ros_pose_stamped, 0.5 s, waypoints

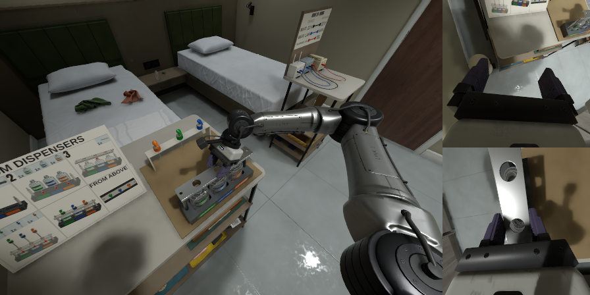R 435 -292 169, 9 52 -85, 99 -16 0, 46. L 335 398 327, 61 -48 -63, -57 -82 7, 94. Base. Head -49 47. Camera 212 -60 623, 44 -51 -74, -76 -66 0
right_pose: {position: {x: 0.4348, y: -0.2921, z: 0.1687}, orientation: {x: -0.733, y: -0.621, z: -0.210, w: 0.179}}
right_gripper: {position: 0.0456}
left_pose: {position: {x: 0.3354, y: 0.3985, z: 0.3271}, orientation: {x: 0.867, y: -0.254, z: 0.399, w: 0.158}}
left_gripper: {position: 0.0940}
base: {forward: 0.0000, left: 0.0000, turn_left: 0.000}
head: {pan: -0.857, tilt: 0.826}

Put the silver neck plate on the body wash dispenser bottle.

right_pose: {position: {x: 0.4349, y: -0.2921, z: 0.1612}, orientation: {x: -0.733, y: -0.621, z: -0.210, w: 0.179}}
right_gripper: {position: 0.0357}
left_pose: {position: {x: 0.3354, y: 0.3984, z: 0.3271}, orientation: {x: 0.867, y: -0.254, z: 0.399, w: 0.158}}
base: {forward: -0.0001, left: -0.0003, turn_left: 0.000}
